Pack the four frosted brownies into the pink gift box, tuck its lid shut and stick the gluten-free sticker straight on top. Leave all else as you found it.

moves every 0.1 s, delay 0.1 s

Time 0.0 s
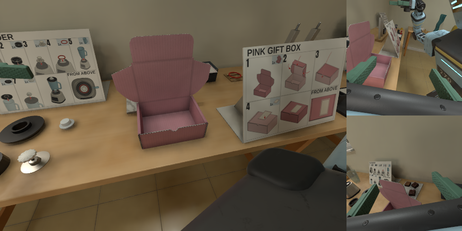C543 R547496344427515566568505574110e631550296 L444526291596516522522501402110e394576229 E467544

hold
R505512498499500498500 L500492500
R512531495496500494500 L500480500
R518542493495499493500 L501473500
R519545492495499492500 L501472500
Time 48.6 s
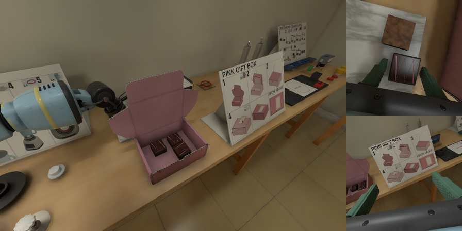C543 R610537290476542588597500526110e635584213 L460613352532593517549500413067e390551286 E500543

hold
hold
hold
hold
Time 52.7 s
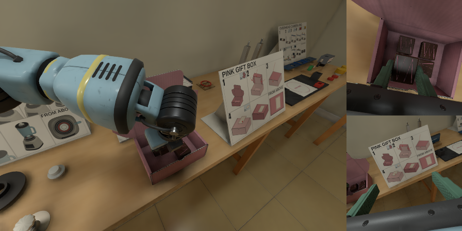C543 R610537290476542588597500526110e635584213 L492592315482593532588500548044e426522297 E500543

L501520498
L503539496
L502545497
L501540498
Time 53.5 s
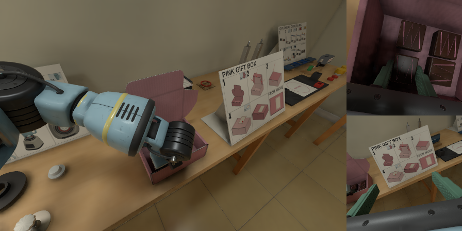C543 R610538290476542588597500526110e635584213 L493615314483593531588500548049e430535300 E500543

hold
hold
hold
L500482500
L500464500
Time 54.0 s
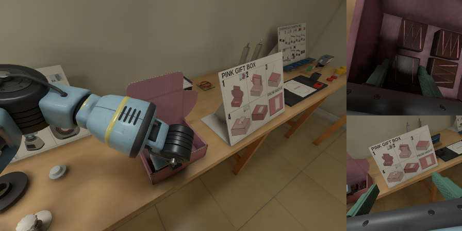C543 R610538290476542588597500526110e635585213 L493616314483593532588500548059e430536300 E500543

L498454501502503500500
L494451502503507500500
L488450504504509500500e477468489
L482451505505511500500e472467485
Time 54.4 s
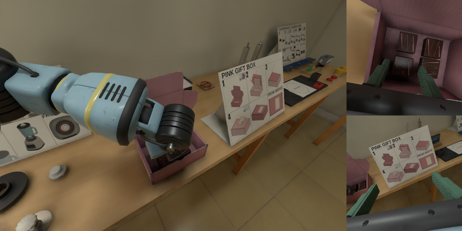C543 R610538290476542588597500526110e635585213 L492598314485592535590499543059e425525298 E500543

L477453506506513501500e465473483
L473455506507514501500e460479480
L471457507507514501500e457482477
L469459507508514500500
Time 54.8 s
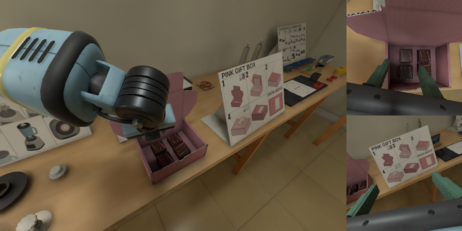C543 R610538290476542588597500526110e635585213 L482577317492589546597496525059e410513290 E500543

L468460506508515500500
L466462505508515501500
L465463507509515501500
L463465509509514501500e456507463
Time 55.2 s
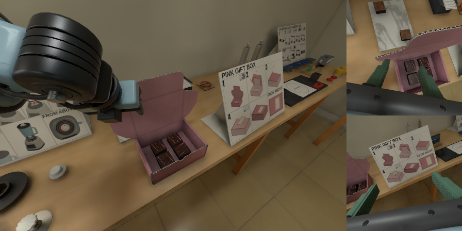C543 R610538290476542588597500526110e635585213 L468559320503582556600495502059e390510278 E500543

L462468512508512501500e461510464
L461472515507510501500e467514467
L461476519507510501500e472516470
L465481519507509501500
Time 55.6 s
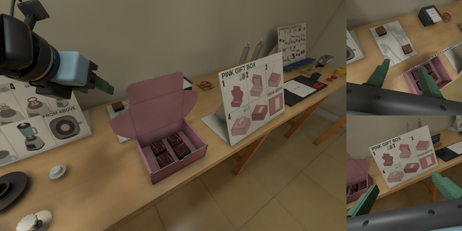C543 R610538290476542588597500526110e635585213 L454546324512576564599497485059e372515262 E500543

L479489512505505501500
L493497504
hold
hold
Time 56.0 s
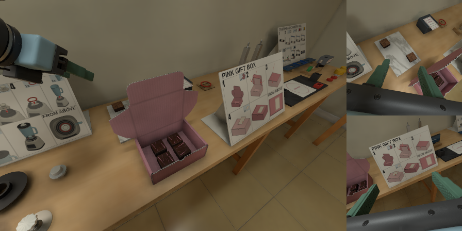C543 R610538290476542588597500526110e635585213 L442539331518571568597500474059e366519256 E500543

hold
B498497505
B495491513
B491484522
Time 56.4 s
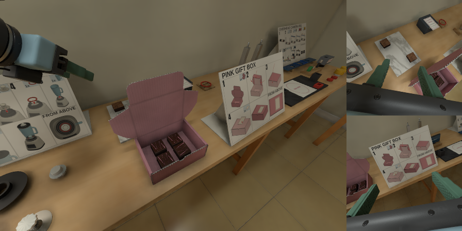C543 R610538290476542588597500526110e635585213 L442540331518571568597500475059e367519255 E500543

B488478529
B485473536
B483469542
B482466546
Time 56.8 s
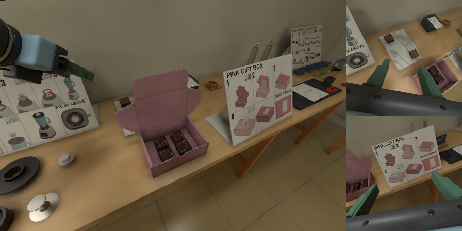C543 R610538290476542588597500526110e635585213 L442540331518571568597500475059e366519256 E500543

B481465547
B481465547
B482466545
B484469542
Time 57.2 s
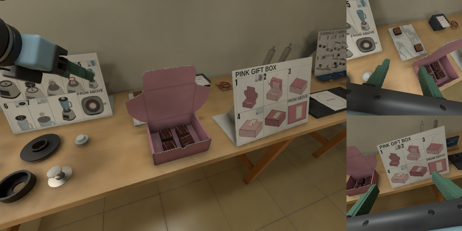C543 R610538290476542588597500526110e635585213 L442539331518571569597500475059e366519256 E500543

B486473537
B488478530
B491484522
B494491514
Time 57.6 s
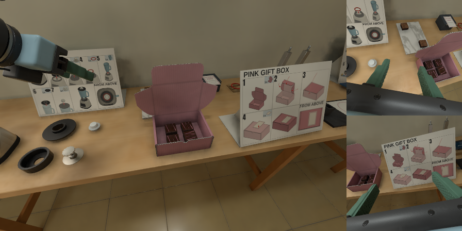C543 R610539290476542588597500526110e635585214 L442539331518571569597500475059e366519254 E500543

hold
hold
hold
hold
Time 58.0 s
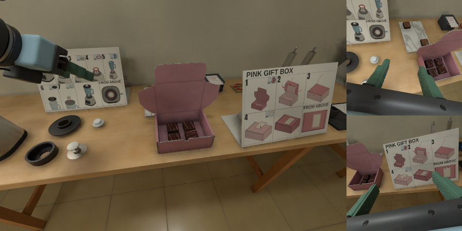C543 R610538290476542588597500526110e634585213 L442539331518571569597500475059e366519256 E500543

hold
R491496504502493500500 L505504505499507501500
R481491510504485500500 L509509512498515503500
R474487516506484501500 L510513515497517503500
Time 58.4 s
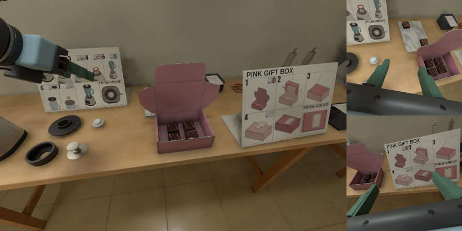C543 R608538291473541587595500530110e635585214 L443540332520571567596500471059e366520256 E500543

R470484518509485504500 L512513515497517503497
R467482519512486507500 L512512515498517503496
R467481519513487508500 L511512515498517503497
R468481519513488508500 L511512515497518503500
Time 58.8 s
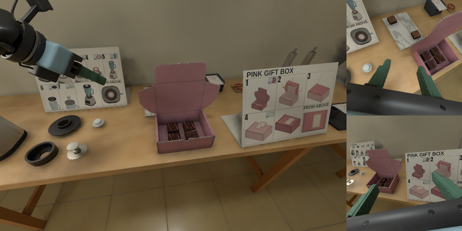C543 R598532297454531583587499549110e636583218 L447545337532575558586503450055e369522261 E500543

R468481520513489507495 L511512514497518503497
R468482521513489507500 L511512514498517503500e511502515
R468483521514488506490 L511512514498517503497e513500516
R470485521514487503500 L510512513498517503500e514505518
